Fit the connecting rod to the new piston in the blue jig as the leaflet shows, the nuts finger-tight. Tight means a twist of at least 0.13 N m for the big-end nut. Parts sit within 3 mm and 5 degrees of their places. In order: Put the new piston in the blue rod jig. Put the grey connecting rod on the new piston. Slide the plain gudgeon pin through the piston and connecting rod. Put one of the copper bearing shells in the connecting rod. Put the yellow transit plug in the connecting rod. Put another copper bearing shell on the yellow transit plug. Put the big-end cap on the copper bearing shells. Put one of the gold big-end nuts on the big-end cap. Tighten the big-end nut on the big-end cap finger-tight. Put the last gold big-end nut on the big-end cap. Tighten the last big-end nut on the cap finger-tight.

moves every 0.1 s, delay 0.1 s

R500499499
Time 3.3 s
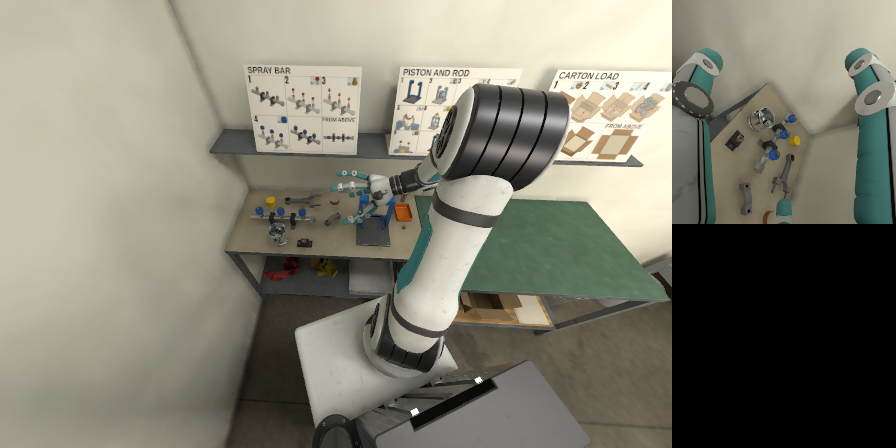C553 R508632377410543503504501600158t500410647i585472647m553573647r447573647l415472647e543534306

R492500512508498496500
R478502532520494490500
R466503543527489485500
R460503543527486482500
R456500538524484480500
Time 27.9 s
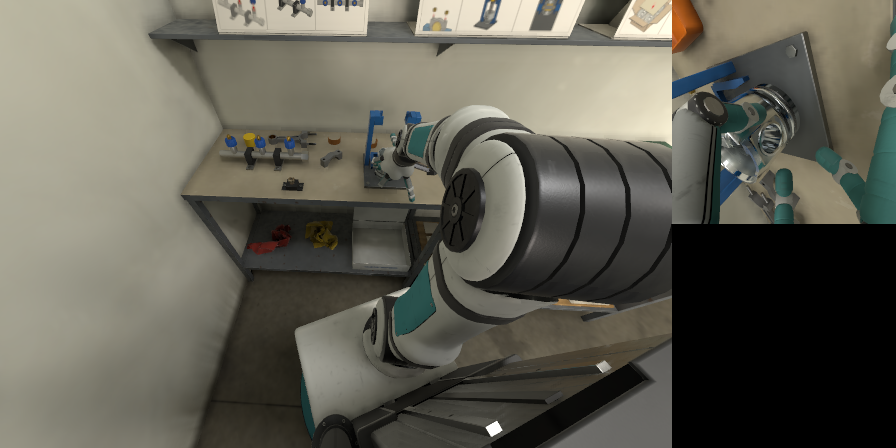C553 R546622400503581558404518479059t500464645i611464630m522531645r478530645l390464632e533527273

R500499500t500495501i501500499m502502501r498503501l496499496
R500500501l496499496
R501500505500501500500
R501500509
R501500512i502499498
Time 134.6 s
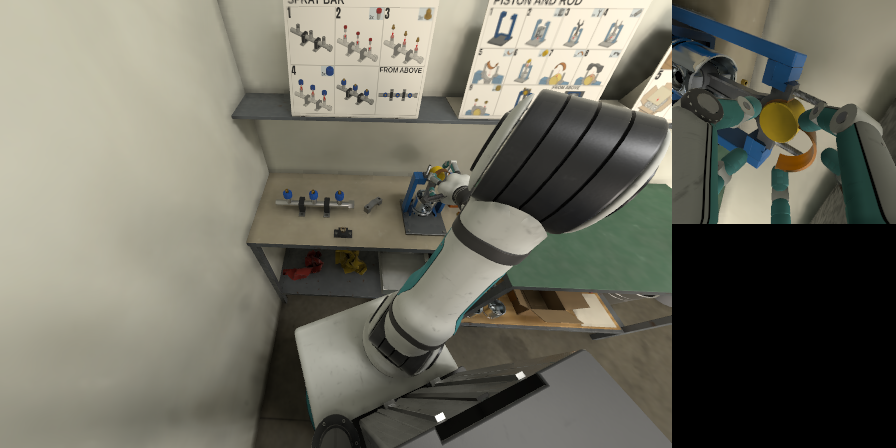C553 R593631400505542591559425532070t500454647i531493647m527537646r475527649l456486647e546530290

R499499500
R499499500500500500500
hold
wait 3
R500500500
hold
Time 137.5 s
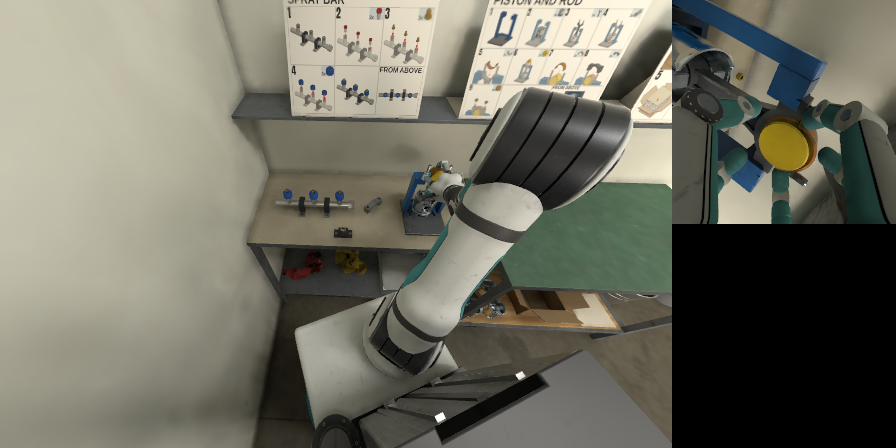C553 R593637408509539592551419530069t500454647i536492647m524533647r472531649l456486647e551533300

Ri514495501r489514501
Ri513495500r493512499
Ri511495499r500505498
Ri506496499r503502498
Ri502498499r504500498
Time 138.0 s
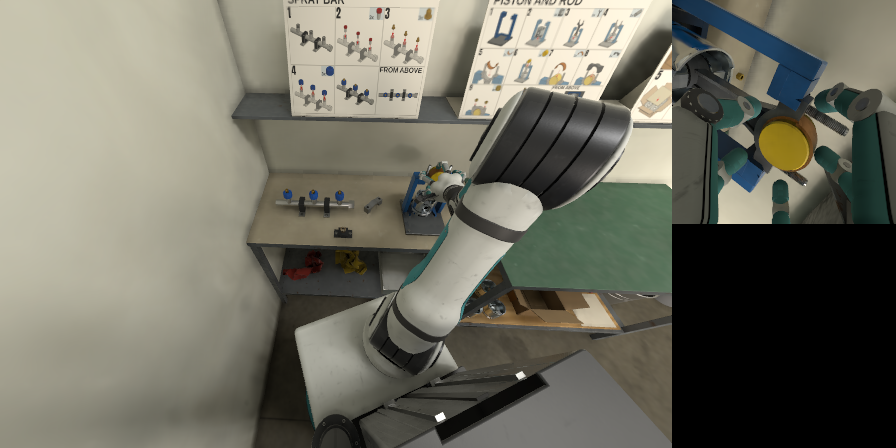C553 R593637408509539592551419530081t500454647i554484647m523531646r462547649l456486647e551533300

Rr503499498
Ri499499500
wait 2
R500500501
R500500503
R500499504
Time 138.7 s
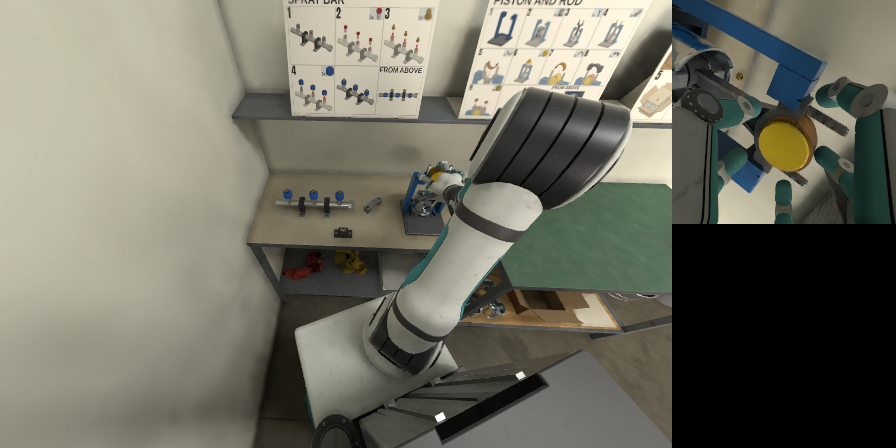C553 R593637409509539592551419530079t500454647i554482647m523531646r466546647l456486647e551533300

R500499503
hold
hold
hold
R500499501
R500499502
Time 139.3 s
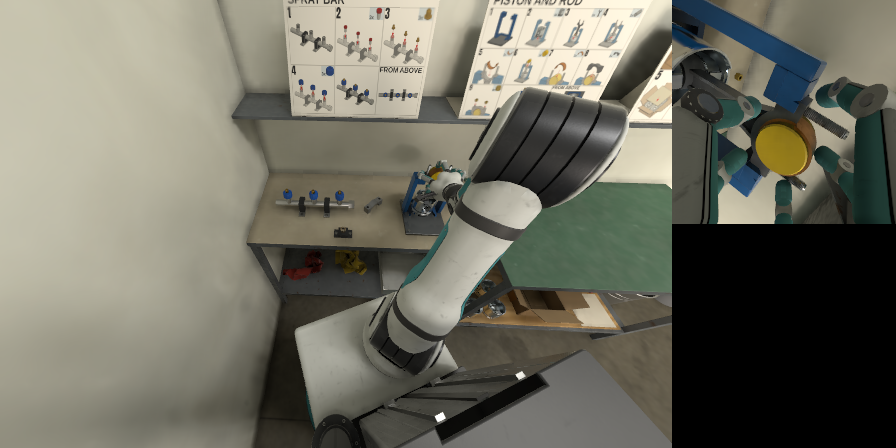C553 R594637410509539592551419529079t500454647i554482647m523531646r466546647l456486647e551533301

R500500503
R500500503
hold
Rr501500500
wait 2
R499499501r502500500
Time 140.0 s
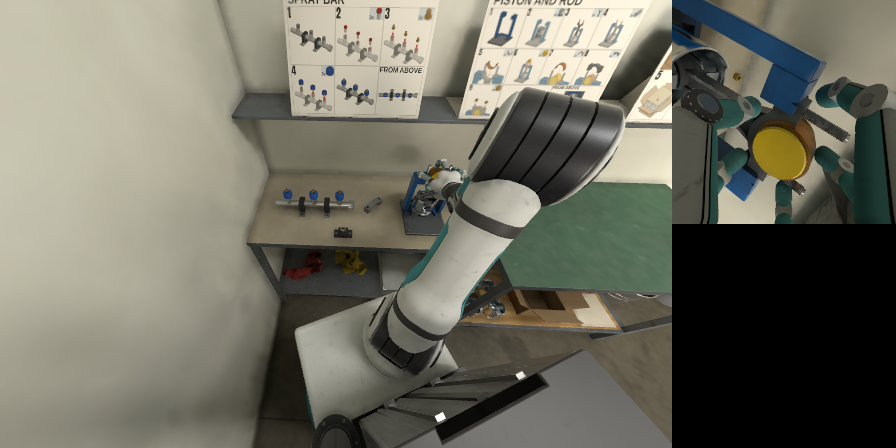C553 R594637412509539592551419530079t500454647i554482647m523531646r466546647l456486647e551534301

R499499502
R500499503
R500499503r502499500
hold
Rr500499500
